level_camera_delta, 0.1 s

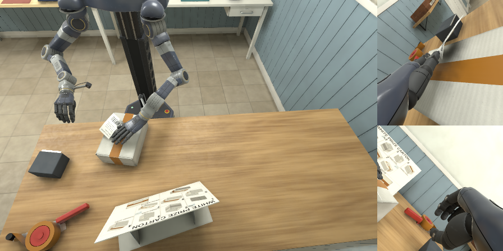R -551 756 510, 10 67 -74, 32 -72 -61, 24, tips 15 27 124, 21 67 125, 4 67 125, -13 67 122, -27 69 109. L -271 853 484, -17 97 -18, 80 24 55, 30, tips 56 -104 74, 27 -146 95, 5 -153 102, -18 -145 98, -40 -124 84. Base. Camera 1745, 3 84 54, 100 -3 0

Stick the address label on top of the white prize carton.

R505509505511487504501t499500500i500500500r500500500l500500500 L501502506499490501501t500500500i500500500m500500500r500501500l500500500
